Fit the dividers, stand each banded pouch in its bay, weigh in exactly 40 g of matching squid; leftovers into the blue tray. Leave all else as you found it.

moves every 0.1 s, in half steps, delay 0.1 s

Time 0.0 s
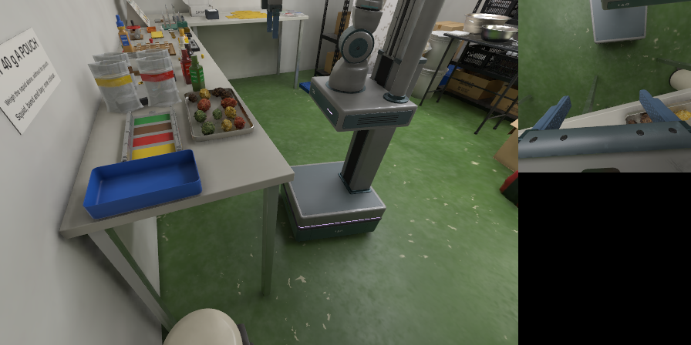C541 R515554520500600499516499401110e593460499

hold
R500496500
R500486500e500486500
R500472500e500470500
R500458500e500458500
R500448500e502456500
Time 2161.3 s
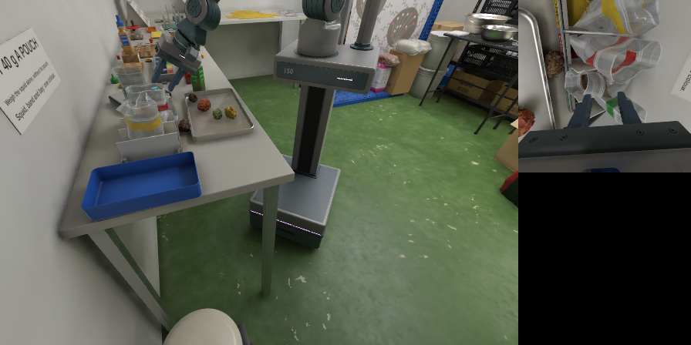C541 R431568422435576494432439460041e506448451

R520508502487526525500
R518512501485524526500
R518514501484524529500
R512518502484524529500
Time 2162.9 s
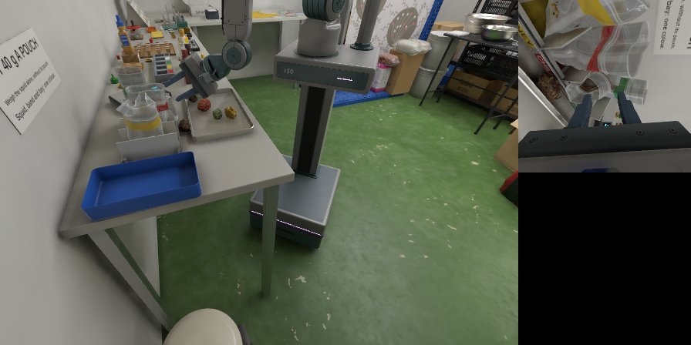C541 R437572423412547507453412496041e501460439

hold
hold
hold
hold
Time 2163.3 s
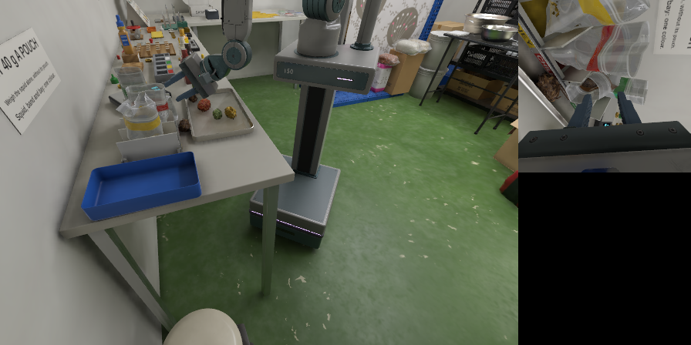C541 R437572423412547507453412496041e501460439

hold
hold
hold
hold
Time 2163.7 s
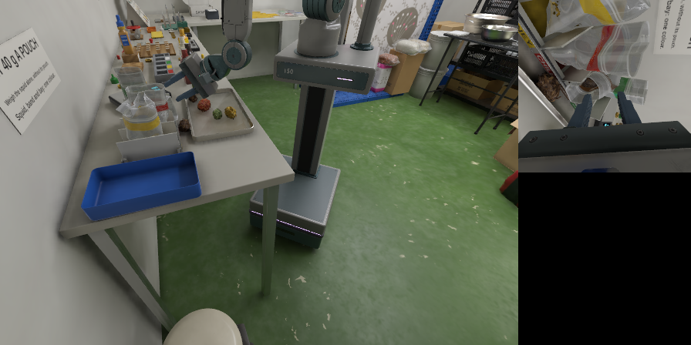C541 R437572423412547507453412496041e501460439

hold
hold
hold
hold
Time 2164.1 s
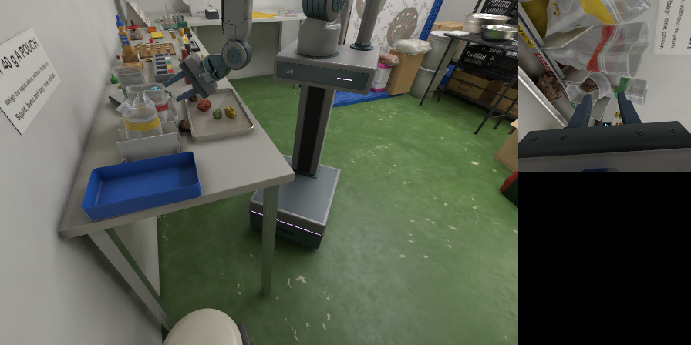C541 R437572423412547507453412496041e501460439

hold
hold
hold
hold
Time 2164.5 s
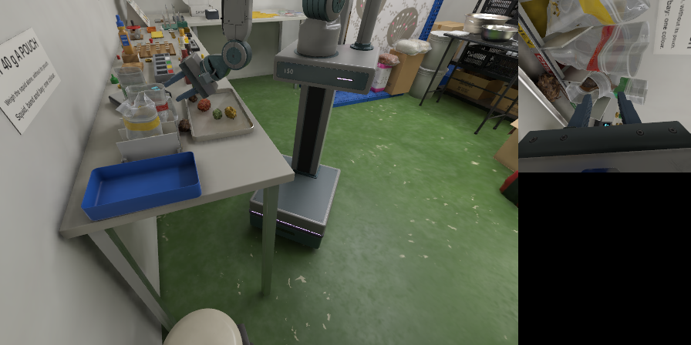C541 R437572423412547507453412496041e501460439

hold
hold
hold
hold
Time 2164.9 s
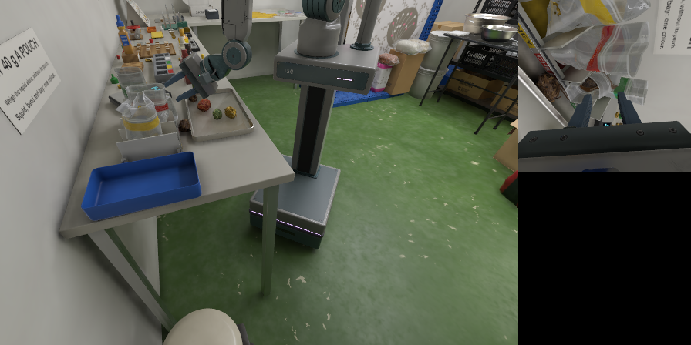C541 R437572423412547507453412496041e501460439

hold
hold
hold
hold
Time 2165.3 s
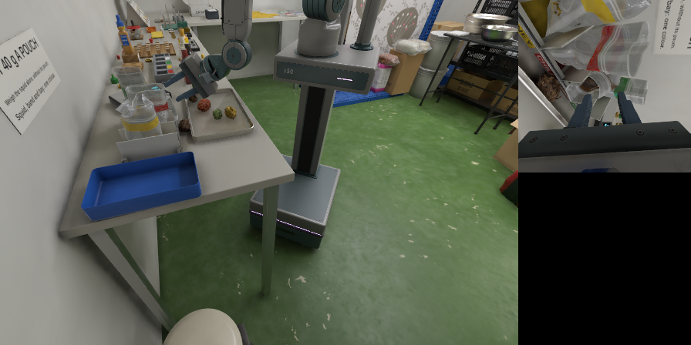C541 R437572423412547507453412496041e501460439

hold
hold
hold
hold
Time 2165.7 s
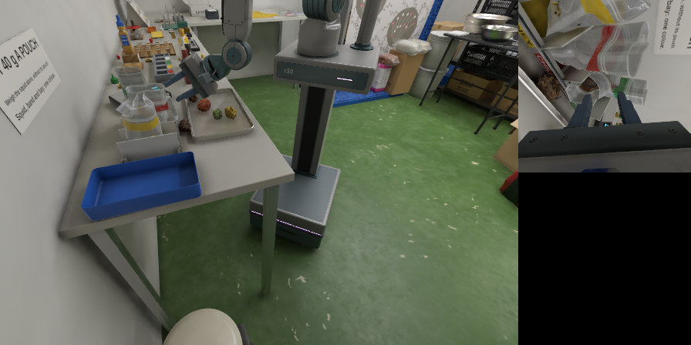C541 R437572423412547507453412496041e501460439

hold
hold
hold
hold
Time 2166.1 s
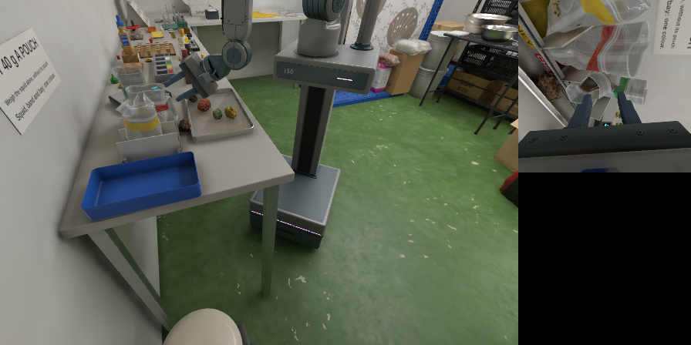C541 R437572423412547507453412496041e501460439

hold
hold
hold
hold
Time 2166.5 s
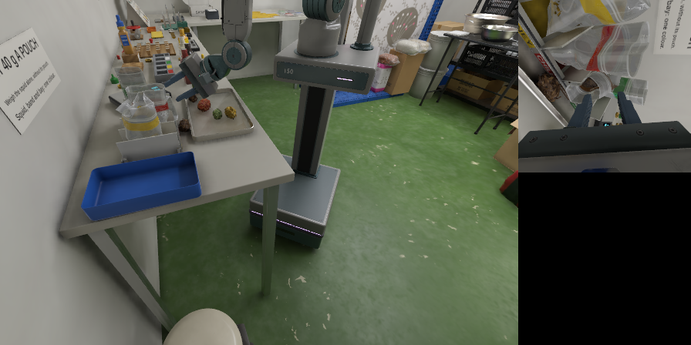C541 R437572423412547507453412496041e501460439

hold
hold
hold
hold
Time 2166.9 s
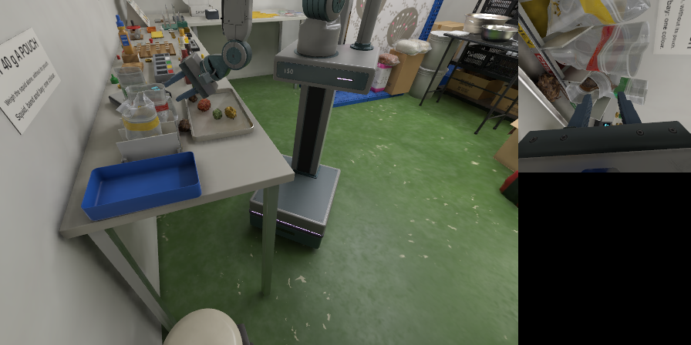C541 R437572423412547507453412496041e501460439

hold
hold
hold
hold
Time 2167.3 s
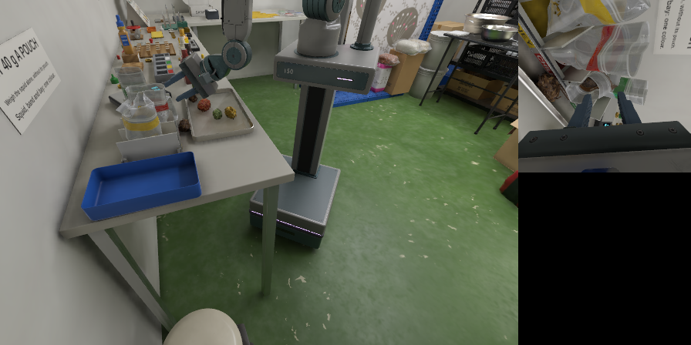C541 R437572423412547507453412496041e501460439

hold
hold
hold
hold
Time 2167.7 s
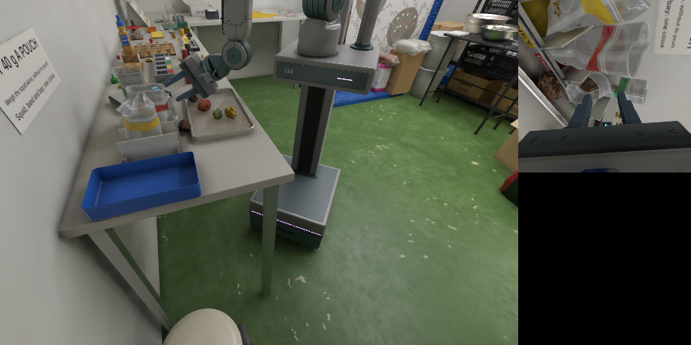C541 R437572423412547507453412496041e501460439

R485502500501500502506
R470504502
R462510503
R464516503
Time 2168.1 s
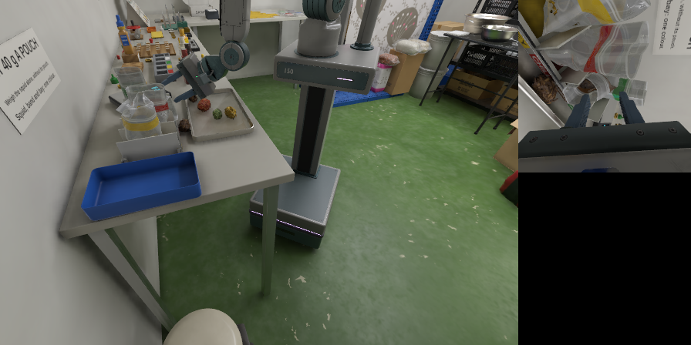C541 R434573423412546507454412496047e500461439

R468518501
R469516503
R469516505
R473514503
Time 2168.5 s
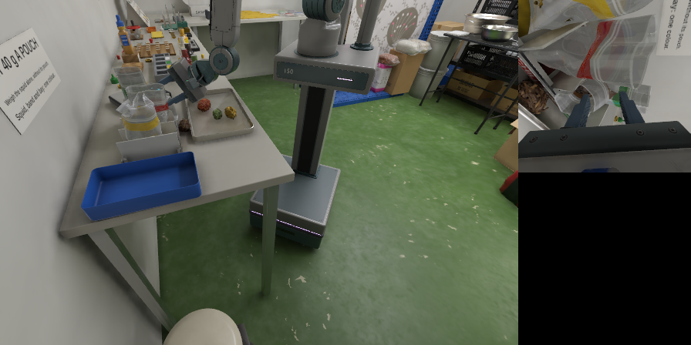C541 R428576423412546507453412496047e496465439

R483510501
hold
hold
hold
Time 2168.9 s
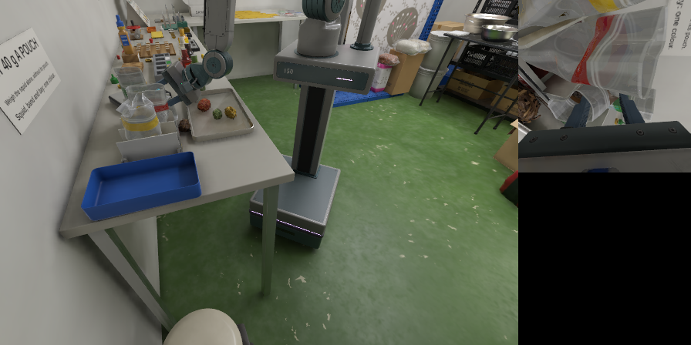C541 R423578424412546507453412496047e494468439

hold
hold
hold
hold
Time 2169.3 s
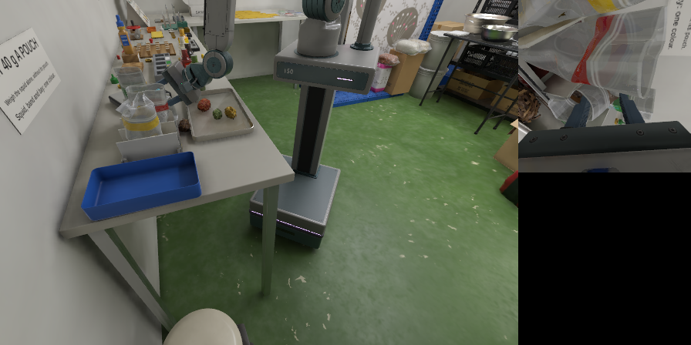C541 R423578424412546507453412496047e494467439

hold
hold
hold
hold
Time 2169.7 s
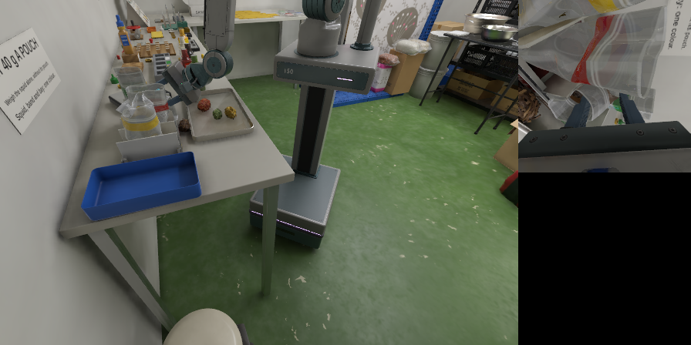C541 R423578424412546507453412496047e494467439

hold
hold
hold
hold
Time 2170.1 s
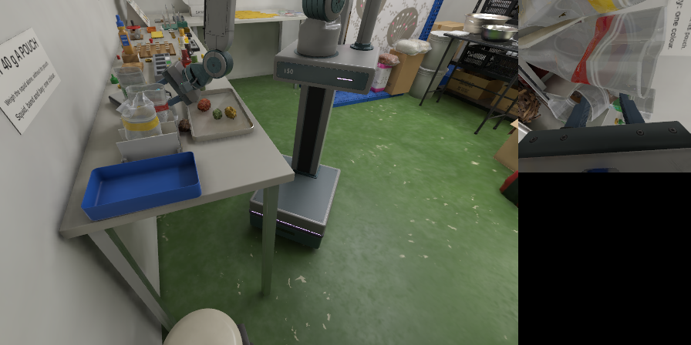C541 R423578424412546507453412496047e494467439

hold
hold
hold
hold
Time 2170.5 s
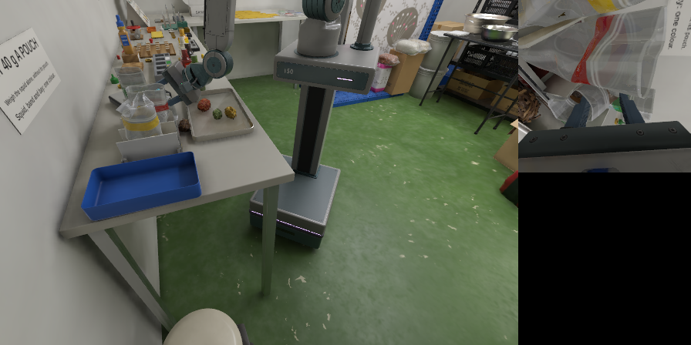C541 R423578424412546507453412496047e494467439

hold
hold
hold
hold
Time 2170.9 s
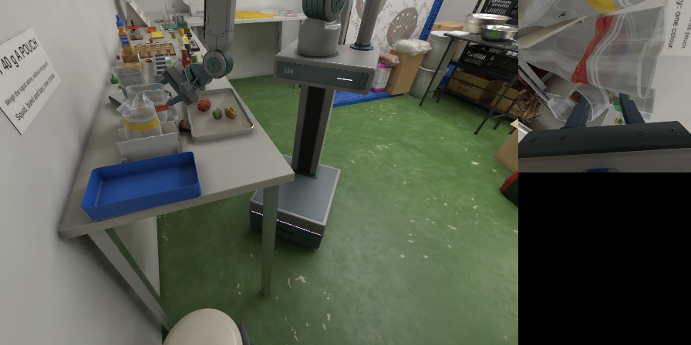C541 R423578424412546507453412496047e494467439

hold
hold
hold
hold
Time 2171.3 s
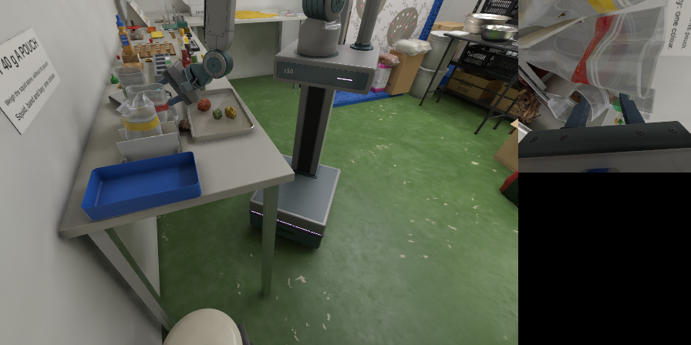C541 R423578424412546507453412496047e494467439

hold
hold
R507500506500500500490
R514498511500500500483
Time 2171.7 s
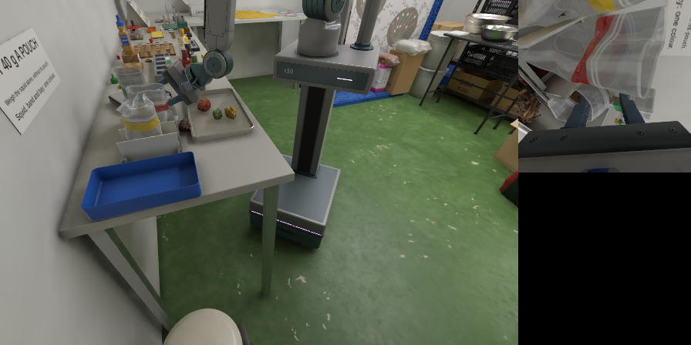C541 R423578424412546507453412496044e494467439

R508496509
R499494503500500500495
R493492499
R490488498500500500494
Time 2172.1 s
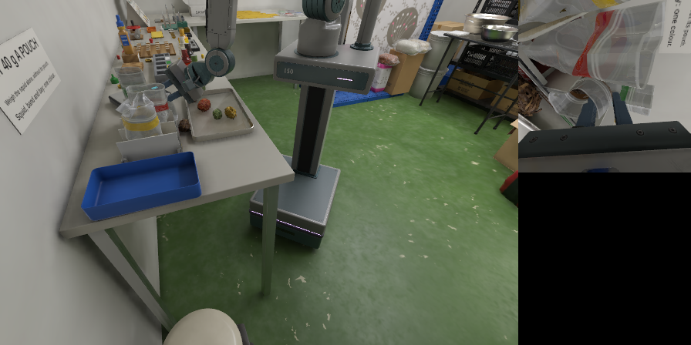C541 R424577425412546507453412496025e494466440

R485484496497498499500
R478482494497498499495
R475480493499496494500
R475482493503496488500
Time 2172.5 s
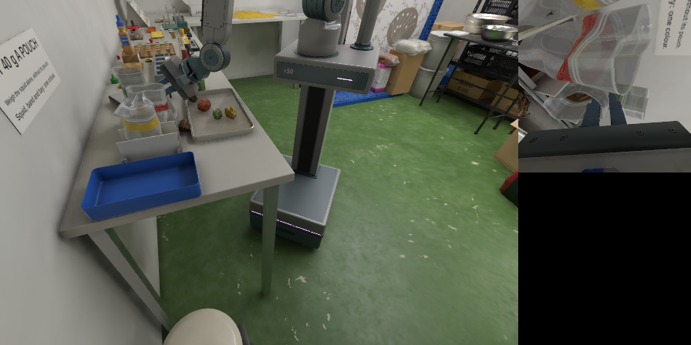C541 R421574424412547506453412496014e494464442

R476484495505496476500
R479488496507496471500
R488492497506496478500
hold
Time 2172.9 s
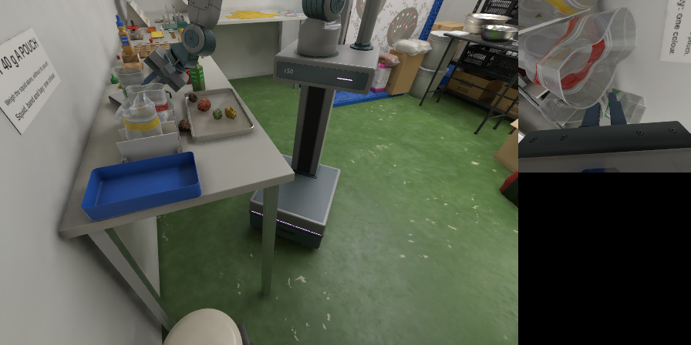C541 R416571423421560505439421492014e496460446

hold
hold
hold
hold
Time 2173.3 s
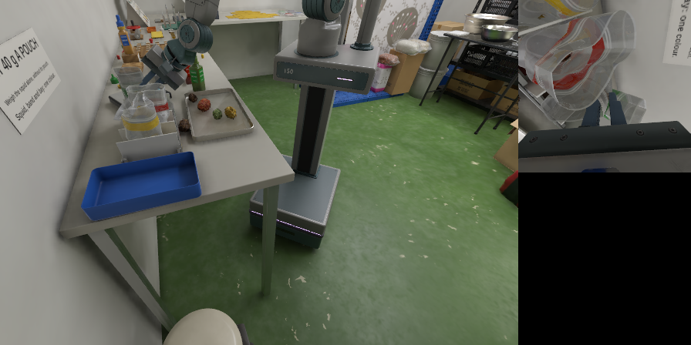C541 R416571423422562505438422491014e497459446

hold
hold
hold
hold
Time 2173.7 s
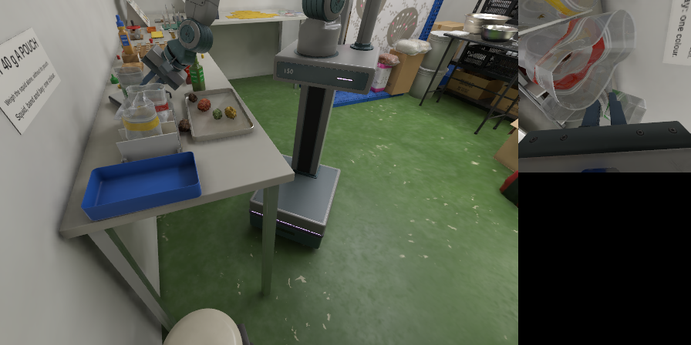C541 R416571423422562505438422491014e497459446

hold
hold
hold
hold
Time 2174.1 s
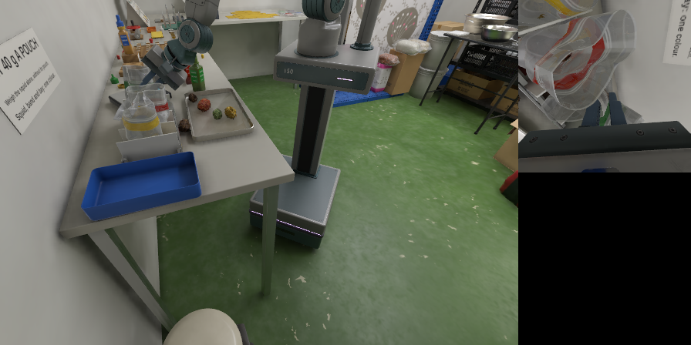C541 R416571423422562505438422491014e497459446

hold
hold
hold
hold
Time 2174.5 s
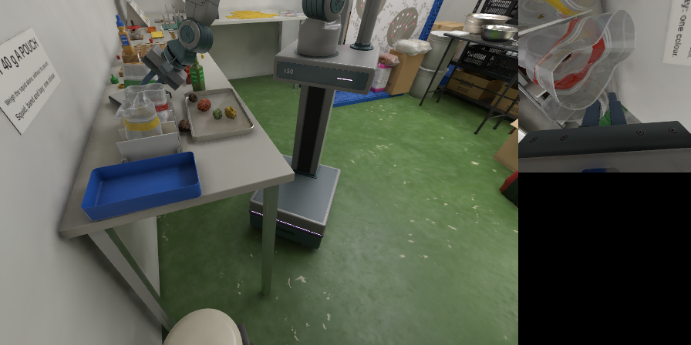C541 R416571423422562505438422491014e497459446

hold
hold
hold
hold
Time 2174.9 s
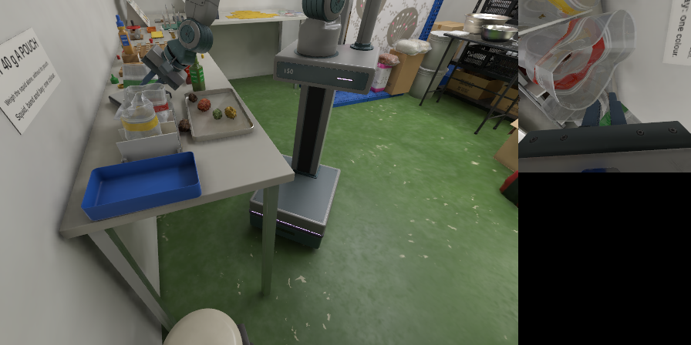C541 R416571423422562505438422491014e497459446

hold
hold
hold
hold
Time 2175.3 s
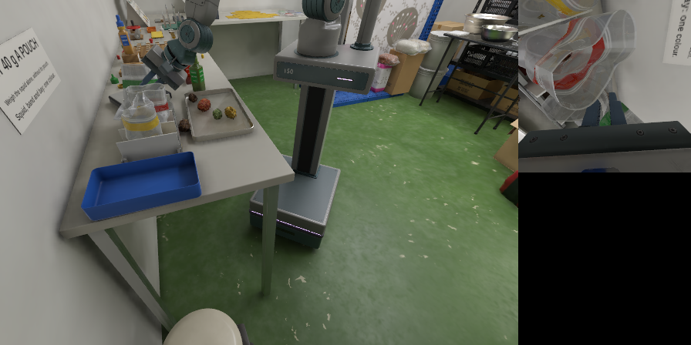C541 R416571423422562505438422491014e497459446

hold
hold
hold
hold
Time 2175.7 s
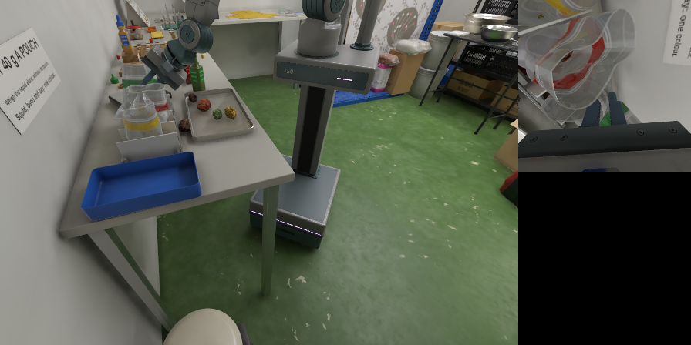C541 R416571423422562505438422491014e497459446

hold
hold
hold
hold
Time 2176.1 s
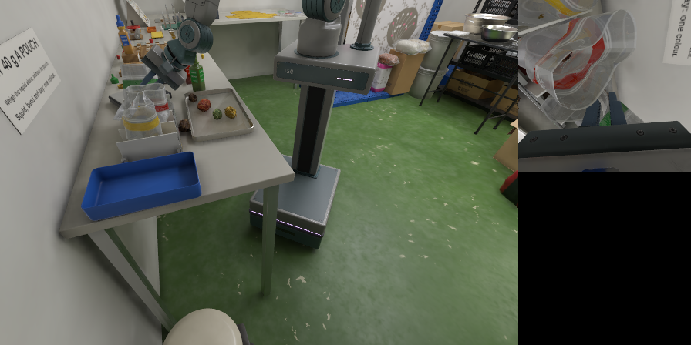C541 R416571423422562505438422491014e497459446

hold
hold
hold
hold
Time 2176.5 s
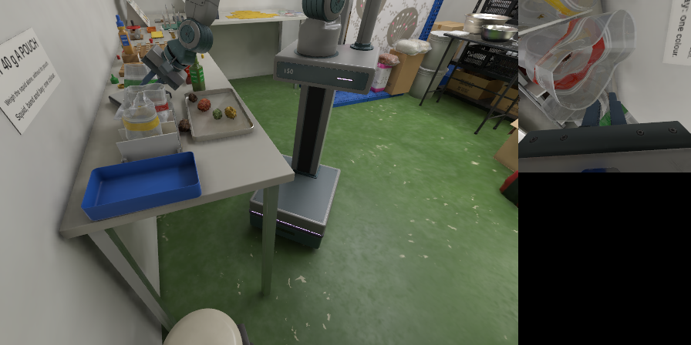C541 R416571423422562505438422491014e497459446

hold
hold
hold
hold
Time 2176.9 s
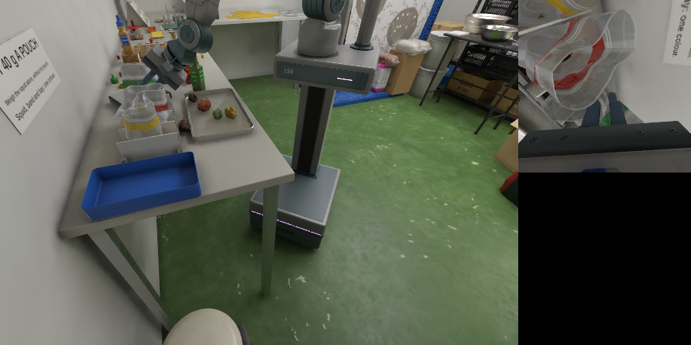C541 R416571423422562505438422491014e497459446

hold
hold
hold
hold
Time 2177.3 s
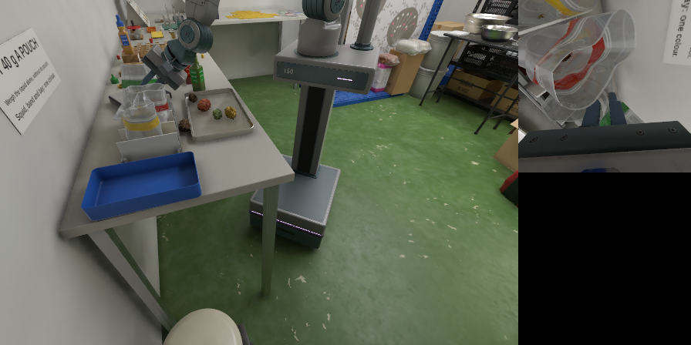C541 R416571423422562505438422491014e497459446

hold
hold
hold
hold
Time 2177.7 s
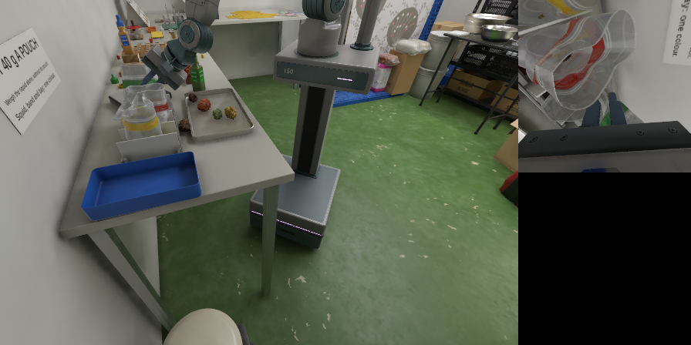C541 R416571423422562505438422491014e497459446

hold
hold
hold
R496500502503500488500
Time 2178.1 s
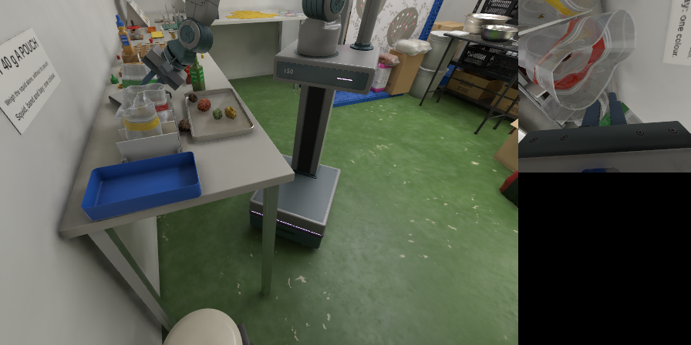C541 R416571423422562505438422491014e497459446

R492500501507500477500
R490498498510498472500
R492500497508498473500
R491498495508498473500
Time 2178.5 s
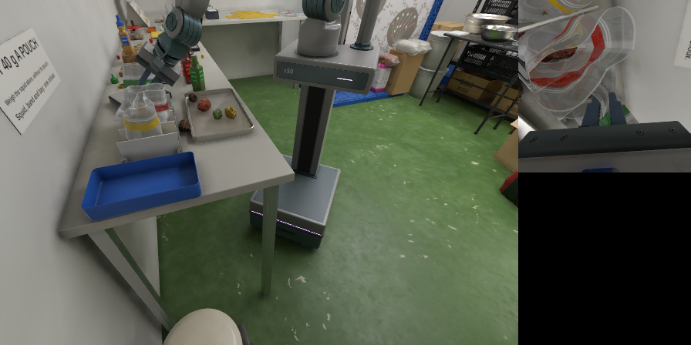C541 R415572423432573508427433487014e498458445

R493498499508498473500
R496500500508498473500
R496502502510498472500
R498502501510498472500
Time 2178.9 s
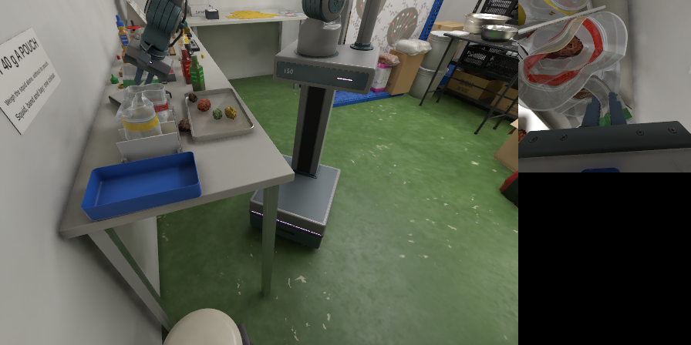C541 R414572423447584512416449483014e494458451

R498502501510500472500
R500500500510500472500
R501500502511500471500
R501500502511500471500
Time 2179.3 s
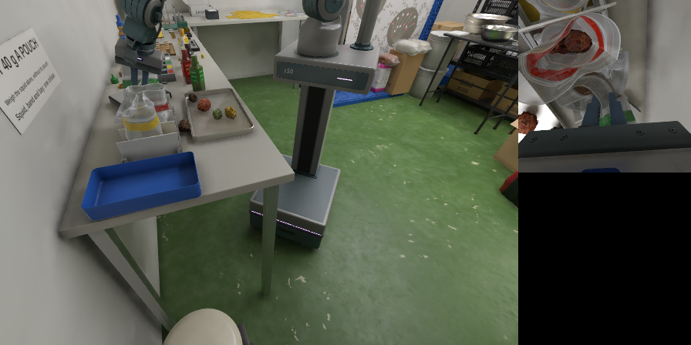C541 R414572422465592518407468480014e486463459

R501500502510500474500
R503500501506500484500
hold
hold
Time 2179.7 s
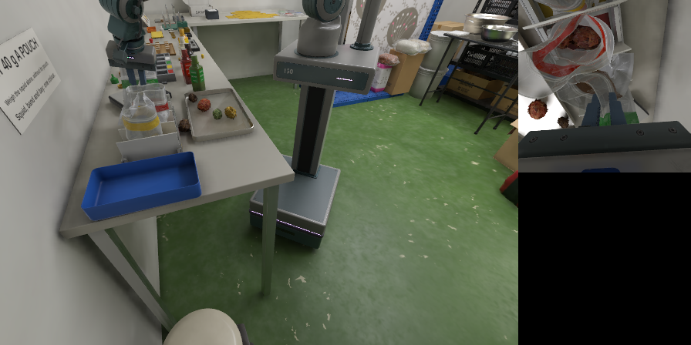C541 R414572422479595523404484479014e480469460

R500500500500500500500
hold
hold
hold
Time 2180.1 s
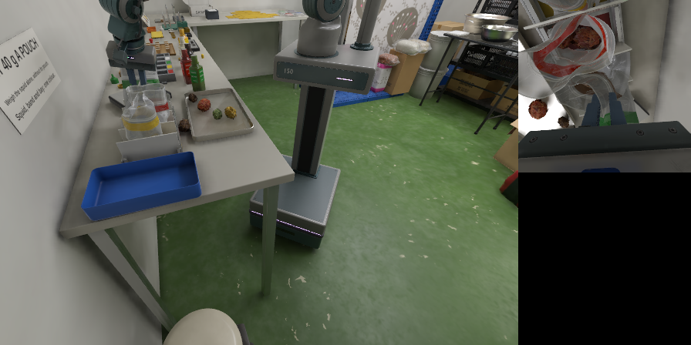C541 R414572422479595523404484479014e480469460

hold
hold
hold
hold
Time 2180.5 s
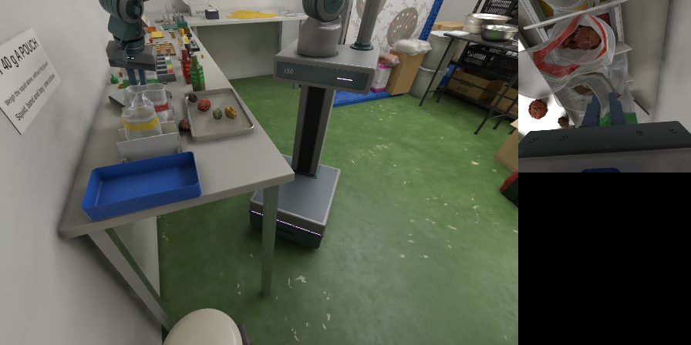C541 R414572422479595523404484479014e480469460

hold
hold
hold
hold
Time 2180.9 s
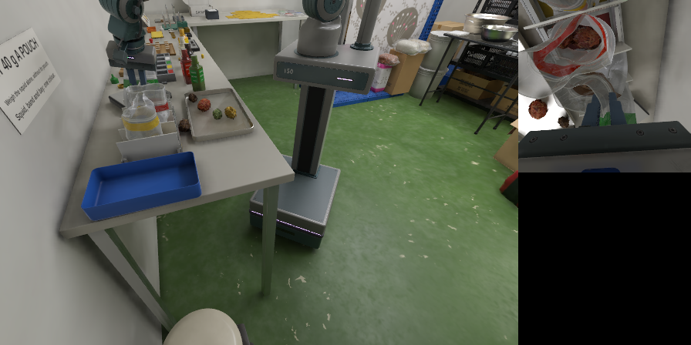C541 R414572422479595523404484479014e480469460

hold
hold
hold
hold
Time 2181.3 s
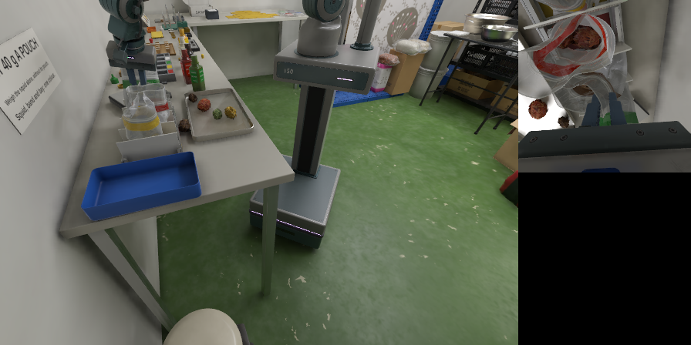C541 R414572422479595523404484479014e480469460

hold
hold
hold
hold
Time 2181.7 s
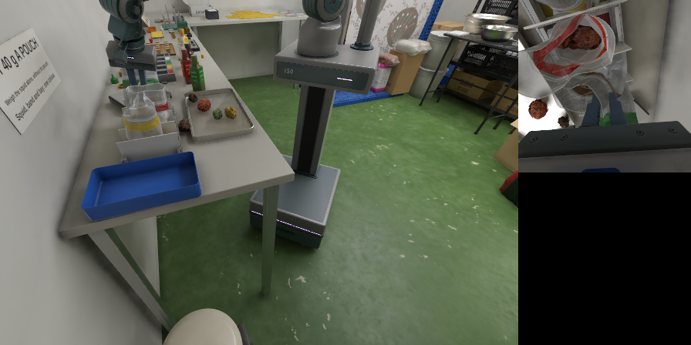C541 R414572422479595523404484479014e480469460

hold
hold
hold
hold
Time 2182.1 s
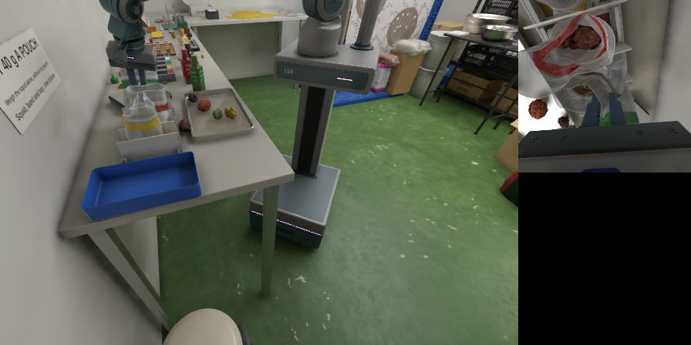C541 R414572422479595523404484479014e480469460

hold
hold
hold
hold
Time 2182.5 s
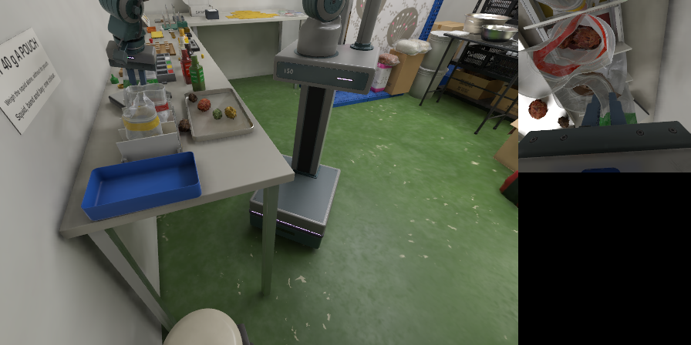C541 R414572422479595523404484479014e480469460

hold
hold
hold
hold
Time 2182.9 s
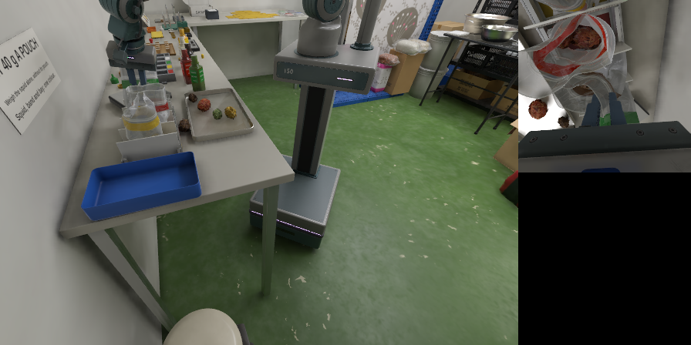C541 R414572422479595523404484479014e480469460

hold
hold
hold
hold
